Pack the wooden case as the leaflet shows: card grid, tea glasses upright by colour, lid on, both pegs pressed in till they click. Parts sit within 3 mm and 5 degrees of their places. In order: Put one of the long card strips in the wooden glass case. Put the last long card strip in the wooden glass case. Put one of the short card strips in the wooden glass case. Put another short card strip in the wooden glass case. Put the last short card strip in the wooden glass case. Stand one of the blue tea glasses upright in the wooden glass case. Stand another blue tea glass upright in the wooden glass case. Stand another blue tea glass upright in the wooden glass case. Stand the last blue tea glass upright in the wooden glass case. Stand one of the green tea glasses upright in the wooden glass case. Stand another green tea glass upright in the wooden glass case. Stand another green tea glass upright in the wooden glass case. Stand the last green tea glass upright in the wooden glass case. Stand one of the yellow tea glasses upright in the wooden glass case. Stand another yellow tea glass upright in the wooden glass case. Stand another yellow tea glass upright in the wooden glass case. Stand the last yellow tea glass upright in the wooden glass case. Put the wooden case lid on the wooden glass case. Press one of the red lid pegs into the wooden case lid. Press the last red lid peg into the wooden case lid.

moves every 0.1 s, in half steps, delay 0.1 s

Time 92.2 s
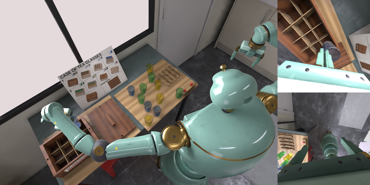C559 R652696411500600500588500453110e710671379 L398726332501600505512495599004e454684286

hold
L502524500502498500500
L502550502
L500570502
L500578502502500500500
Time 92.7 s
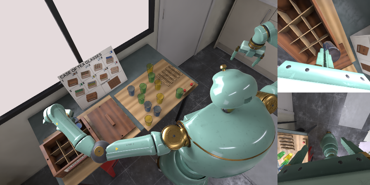C559 R652696411500600500588500453110e710671379 L398730333501600505511495599004e455685285

L500574500
L500562498
L502542498
L502524500
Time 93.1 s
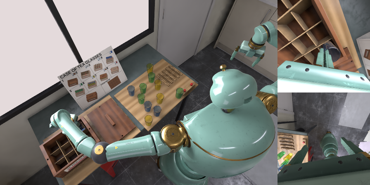C559 R652696411500600500588500453110e710671379 L398749333501600506511494599004e455688285

L500510500
hold
hold
L500500500500500500514
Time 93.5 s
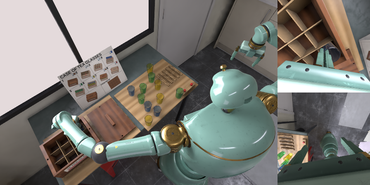C559 R652696411500600500588500453110e710671379 L398752333501600506511494599004e455688285

hold
hold
hold
L500496498
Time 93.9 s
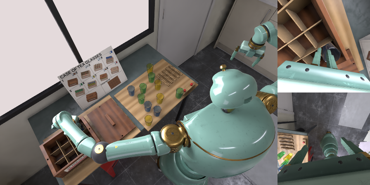C559 R652696411500600500588500453110e710671379 L398752333501600506511494599018e455688285

L502476498
L508454503
L533446514
L562450527500502500500
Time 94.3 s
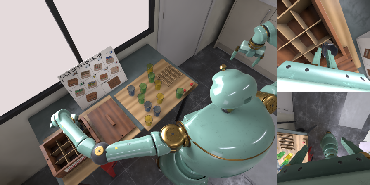C559 R652696411500600500588500453110e710671379 L399745334501600506511494599018e455687284

L583464537498506500500
L592482542498508500500
L594494542498512500500
L596500542498516500500
